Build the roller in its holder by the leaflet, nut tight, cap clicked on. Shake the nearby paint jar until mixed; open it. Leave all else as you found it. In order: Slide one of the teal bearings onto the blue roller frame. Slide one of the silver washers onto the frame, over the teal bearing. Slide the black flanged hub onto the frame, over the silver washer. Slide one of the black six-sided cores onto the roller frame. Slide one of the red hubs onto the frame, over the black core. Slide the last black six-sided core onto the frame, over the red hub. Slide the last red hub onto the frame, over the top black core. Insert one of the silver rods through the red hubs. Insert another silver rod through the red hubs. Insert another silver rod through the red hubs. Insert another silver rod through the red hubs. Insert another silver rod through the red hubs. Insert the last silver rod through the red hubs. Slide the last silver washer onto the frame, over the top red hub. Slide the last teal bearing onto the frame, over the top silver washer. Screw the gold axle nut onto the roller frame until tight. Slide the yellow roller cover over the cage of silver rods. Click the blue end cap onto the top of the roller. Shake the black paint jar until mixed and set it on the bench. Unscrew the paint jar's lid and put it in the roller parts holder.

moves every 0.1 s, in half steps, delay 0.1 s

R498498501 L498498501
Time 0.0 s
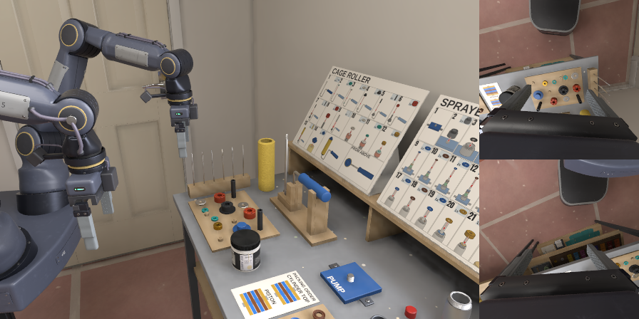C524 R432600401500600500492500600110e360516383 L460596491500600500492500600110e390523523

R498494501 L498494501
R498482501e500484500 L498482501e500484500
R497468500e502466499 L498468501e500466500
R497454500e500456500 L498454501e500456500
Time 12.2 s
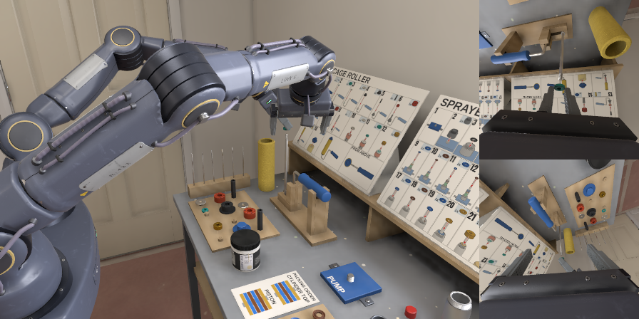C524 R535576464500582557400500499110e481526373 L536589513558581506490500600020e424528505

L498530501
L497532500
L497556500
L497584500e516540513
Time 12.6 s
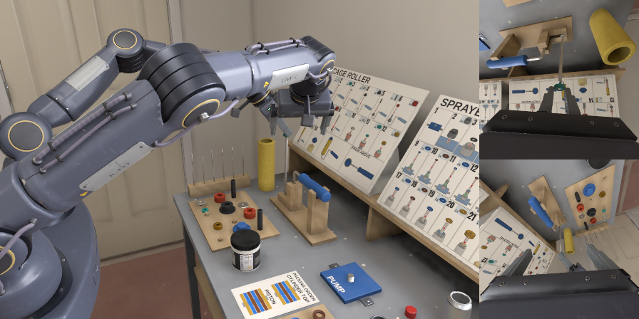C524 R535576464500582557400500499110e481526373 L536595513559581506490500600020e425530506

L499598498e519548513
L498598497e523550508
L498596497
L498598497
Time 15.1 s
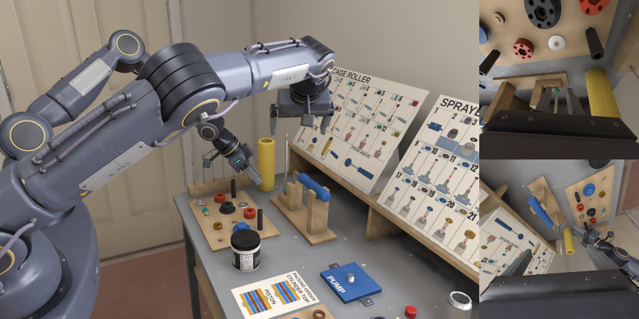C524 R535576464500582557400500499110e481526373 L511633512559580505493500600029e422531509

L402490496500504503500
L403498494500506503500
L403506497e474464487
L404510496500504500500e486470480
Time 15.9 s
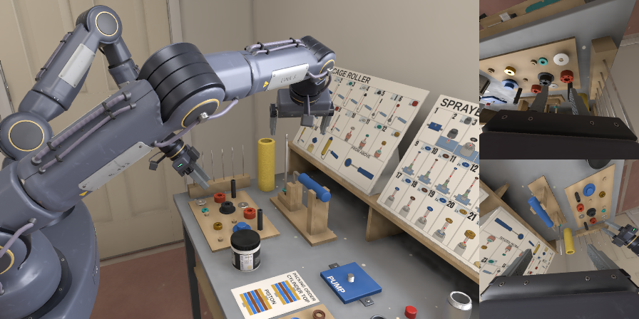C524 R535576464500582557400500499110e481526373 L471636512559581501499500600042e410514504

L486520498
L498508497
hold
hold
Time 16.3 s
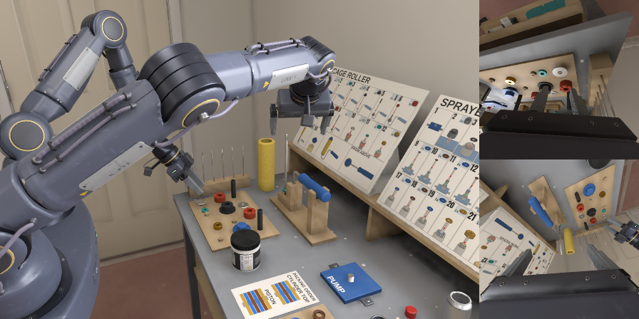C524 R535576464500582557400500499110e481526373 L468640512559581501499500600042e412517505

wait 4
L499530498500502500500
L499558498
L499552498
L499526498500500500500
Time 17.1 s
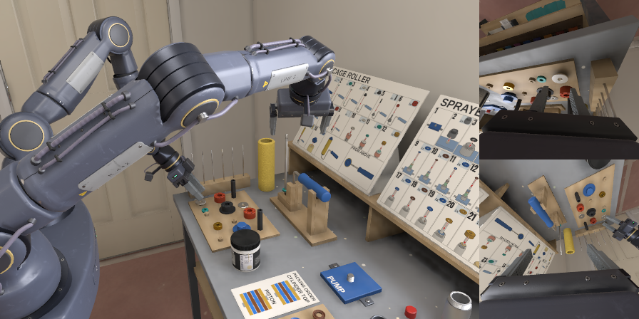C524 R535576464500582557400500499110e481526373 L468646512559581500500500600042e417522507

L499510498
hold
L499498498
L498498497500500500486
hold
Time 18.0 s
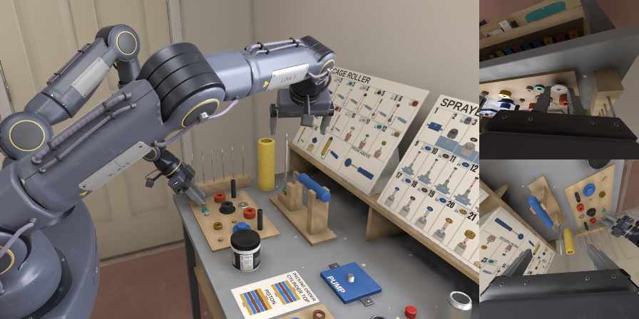C524 R535576464500582557400500499110e481526373 L467650512559581500500500600033e419525508

L502492499500500500493
L509458499500500500504
L523426498
L542416497
L558426499
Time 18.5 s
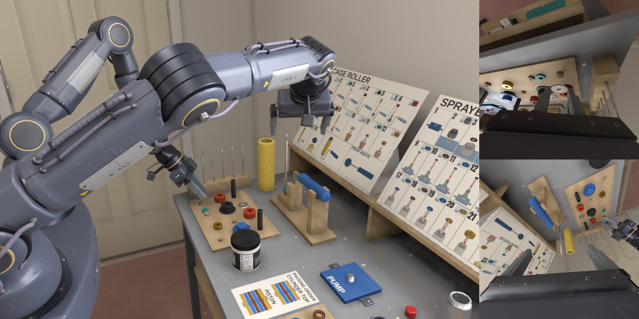C524 R535576464500582557400500499110e481526373 L470642512559581500500500600033e414519506

L556442500
L542458500
L534462500
L533462501
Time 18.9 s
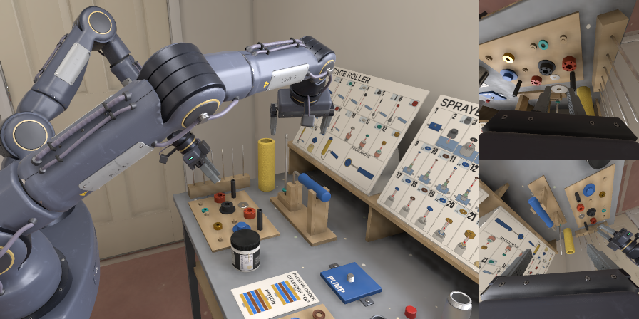C524 R535576464500582557400500499110e481526373 L481629512558581500500500600033e403516510

L546450500
L564434497
L571428497
L571428497
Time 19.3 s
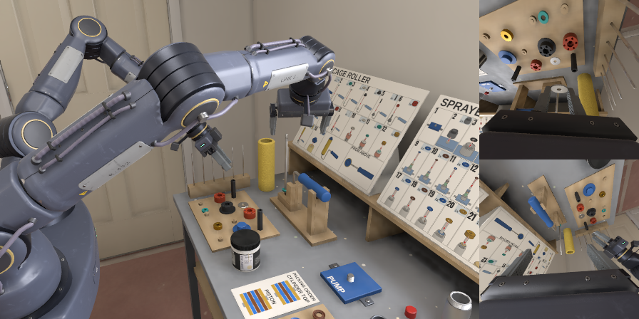C524 R535576464500582557400500499110e481526373 L492618512558581500499500600033e396522518

L572426498
L570426500
L570426500
L570426500
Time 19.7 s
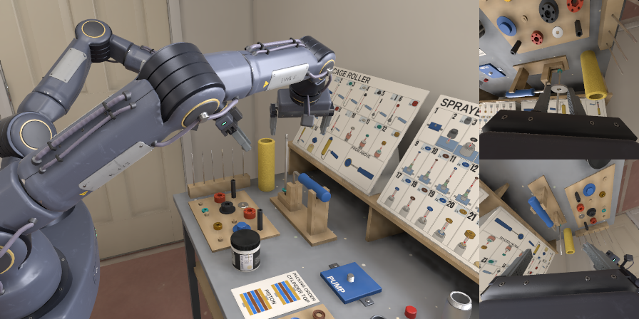C524 R535576464500582557400500499110e481526373 L508603513558581500500501600033e401524517

L575430499
L577440498
L579466498e571538480
L579492498e577550478
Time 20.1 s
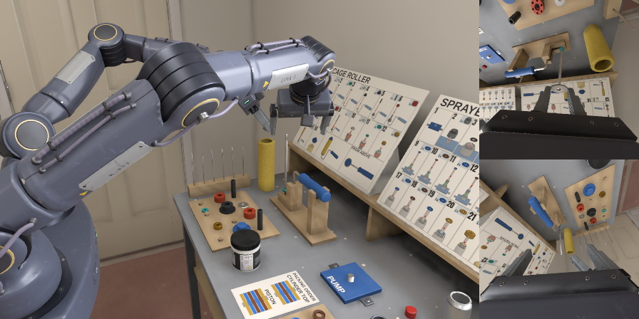C524 R535576464500582557400500499110e481526373 L524588513558581499500501600033e413527514

L556508500
L523510498
L500506500
hold
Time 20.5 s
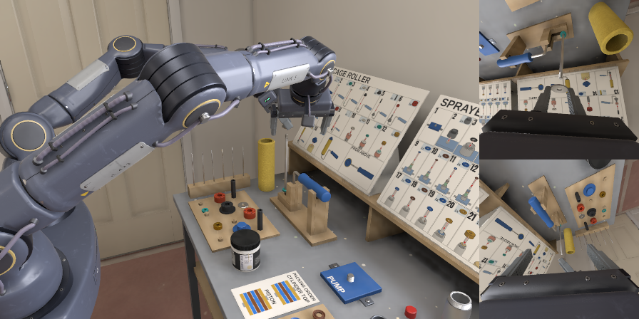C524 R535576464500582557400500499110e481526373 L537589513558581500500501600033e424534510

hold
hold
hold
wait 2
L496510498502500496500
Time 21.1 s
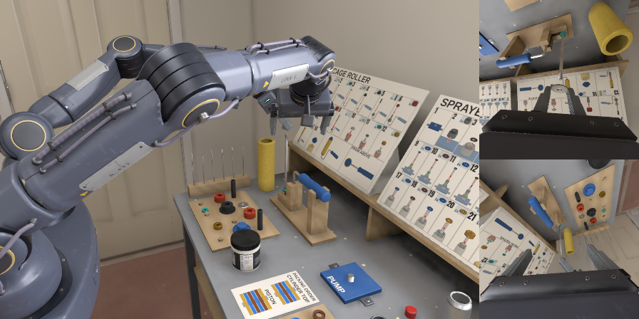C524 R535576464500582557400500499110e481526373 L536589513559581500500500600033e423534511

L494522499503500493500
L496526501501500494500
L497524500
L498534497
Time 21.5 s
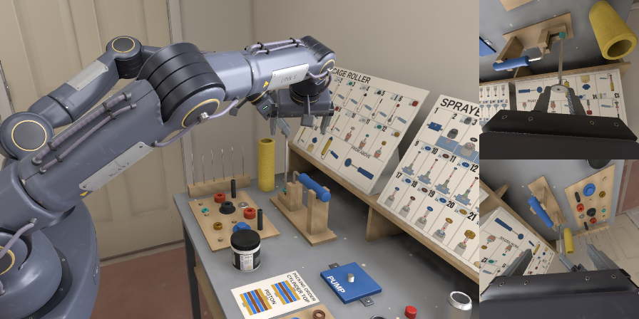C524 R535576464500582557400500499110e481526373 L536594513561579501500500600033e422535512

L498550497
L497568500
L499580498
L499588498e517550510
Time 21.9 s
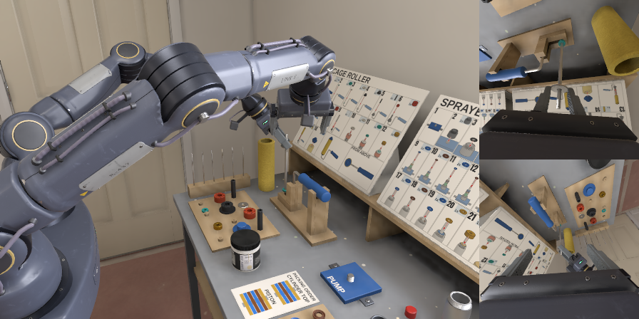C524 R535576464500582557400500499110e481526373 L536606513561579500500500600033e423539513

L499588498
L499588498
L497588500
L496584498
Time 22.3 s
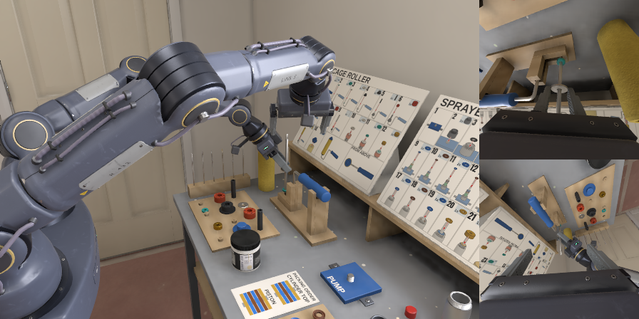C524 R535576464500582557400500499110e481526373 L536626513561579500500500600033e427548515

L497574500
L499554498
L499530498
hold
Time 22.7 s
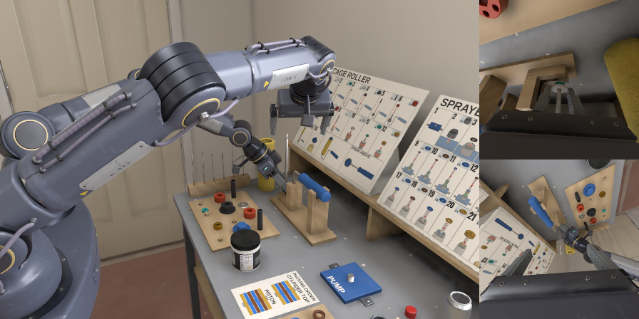C524 R535576464500582557400500499110e481526373 L536640513561579500500500600033e430557514

hold
L498502497
hold
L498502497500500500514
L498502497500500500509
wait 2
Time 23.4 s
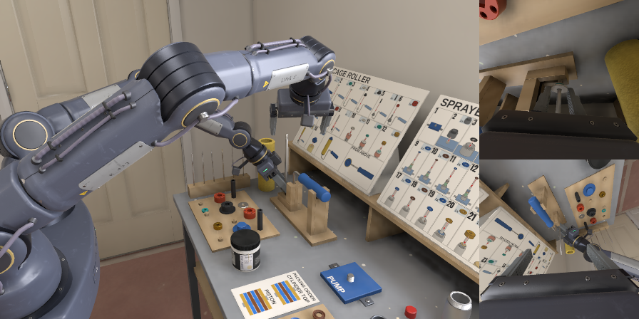C524 R535576464500582557400500499110e481526373 L536641513562579501499500600033e430558514

hold
hold
L492492499
L462476498
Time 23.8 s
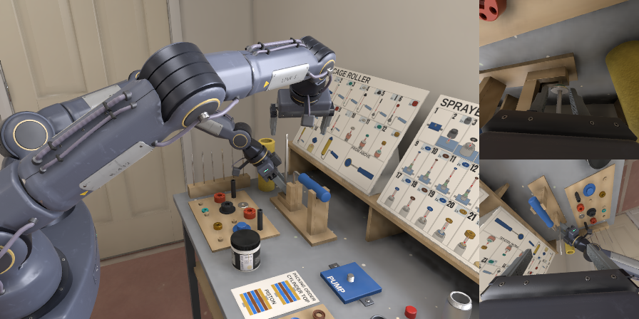C524 R535576464500582557400500499110e481526373 L536641513561579501500500600042e430558514

L431462495500502500500e453440523
L415468486500506500500e446440523
L405484476500510503500e447442518
L406494471500512503500e454448510
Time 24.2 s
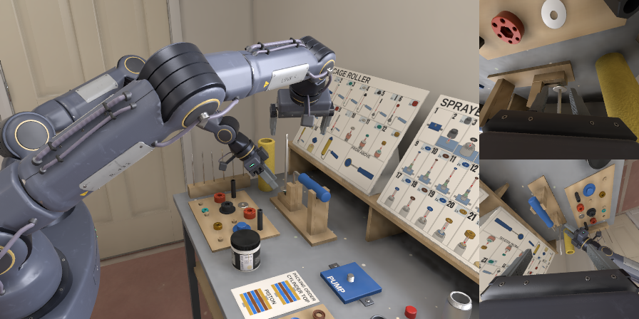C524 R535576464500582557400500499110e481526373 L524636512562579500501500600042e422546518

L405498469500512503507e456452507
L404498467500512503500e458452500
L408500469500512503500e467452494
L419512471500512503500e492456479
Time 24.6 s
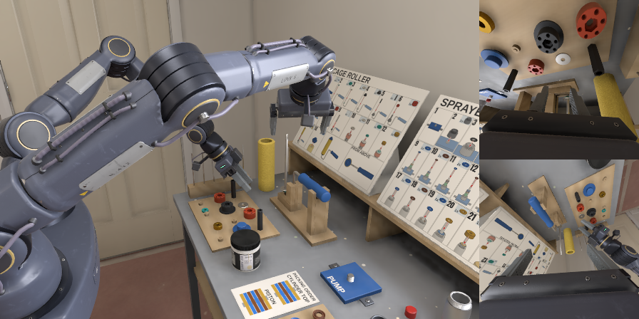C524 R535576464500582557400500499110e481526373 L503635506560580494510500600042e412533518

L431522475501510502500e518460463
L460522484e526480467
L485516493e520498483
Le512504496
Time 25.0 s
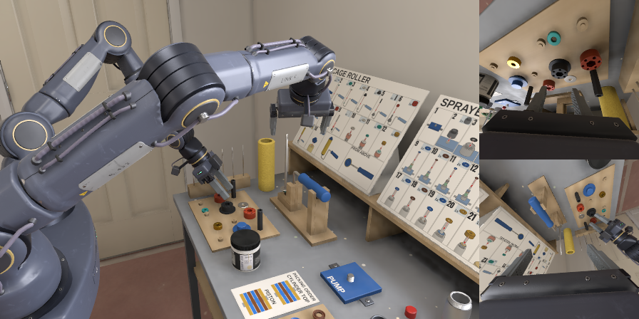C524 R535576464500582557400500499110e481526373 L489639502559580491516499599049e413525511

hold
hold
hold
hold
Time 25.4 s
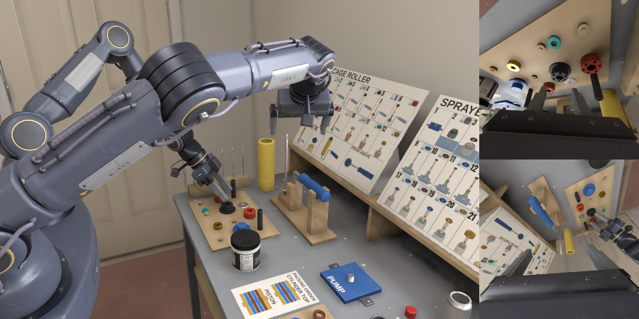C524 R535576464500582557400500499110e481526373 L489640502558581491516500599049e415525511

hold
L498530497
L497558495498500501500
L499550496
L497526500
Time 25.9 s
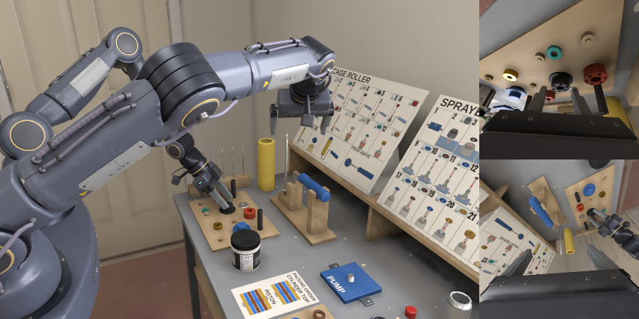C524 R535576464500582557400500499110e481526373 L489648501558581490516501599049e420528509

L499508498
hold
hold
L499498498500500500481
hold
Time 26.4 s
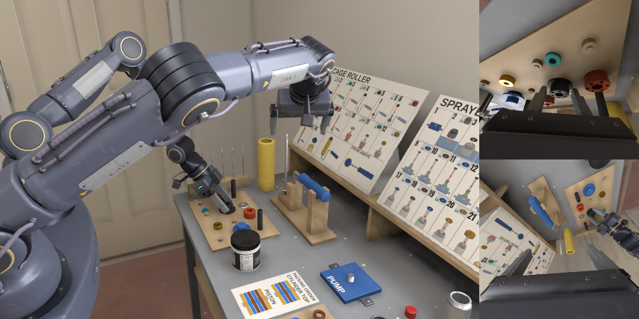C524 R535576464500582557400500499110e481526373 L489650501558581490516501599049e423531509

hold
hold
hold
hold
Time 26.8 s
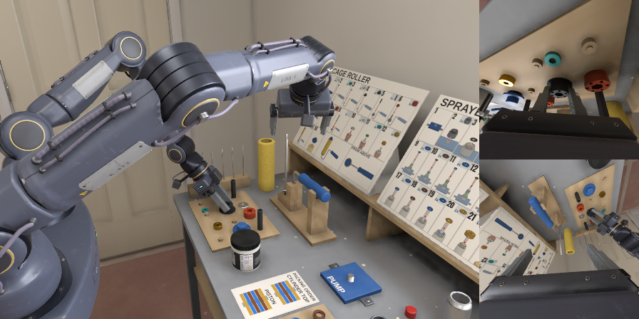C524 R535576464500582557400500499110e481526373 L489650501558581490516501599036e423531509

L499492498500500500492
L504460499
L513424501500498500500
L521416505500496500500
L530422511502494499500
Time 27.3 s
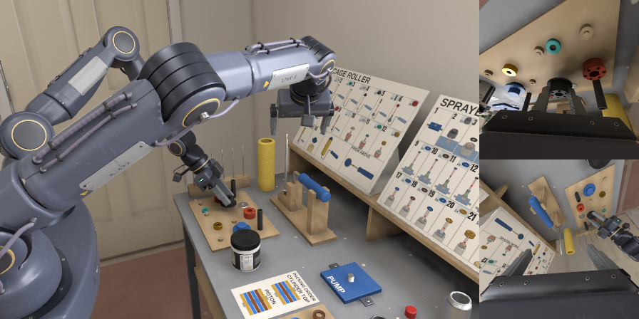C524 R535576464500582557400500499110e481526373 L490642502558581490516501599036e416527512

L538426515502494499500
L545418512500494500500
L545412512500494500500
L548408513500494500500
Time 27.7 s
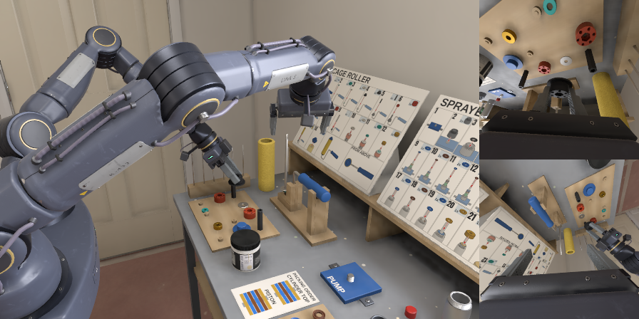C524 R535576464500582557400500499110e481526373 L498625505558581494511500599036e404528519

L549408514499492498500
L552406515499492498500
L549410514500492500500
L548408513502492499500
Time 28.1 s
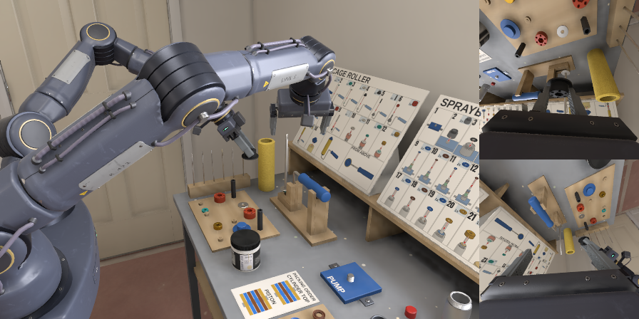C524 R535576464500582557400500499110e481526373 L509605509558581496506501600036e403526518

L549410514502492499500
L558424513500494500500
L567446509500496500500e557526484
L579476505e575544482
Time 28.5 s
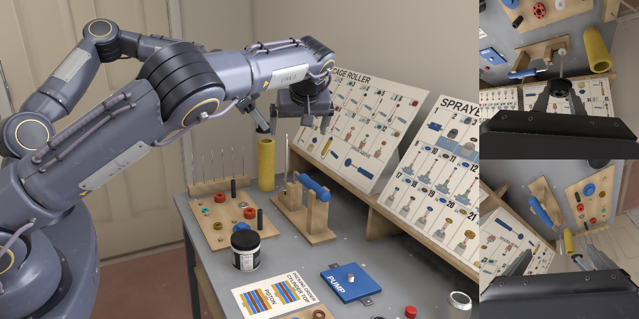C524 R535575464500582557400500499110e481526373 L521587512558581499501500600036e409524514

L576500500502498499500e574548477
L542512497
L513510498
hold
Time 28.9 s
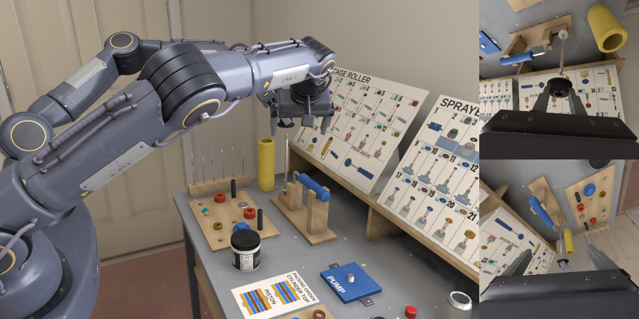C524 R535576464500582557400500499110e481526373 L536585513558582500499500600036e423532510

hold
hold
hold
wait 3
L499512498
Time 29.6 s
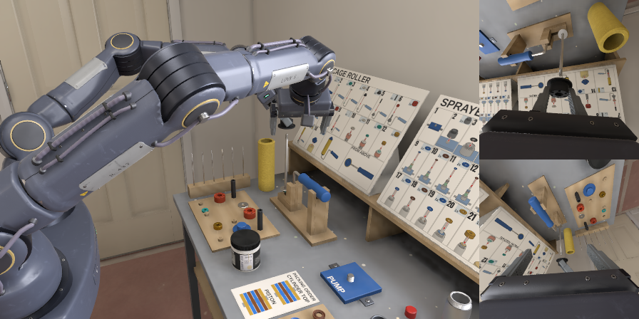C524 R535576464500582557400500499110e481526373 L536586513558581500499500600036e423532510

L499526498
L497530500500500497500
L497524500
L499528498
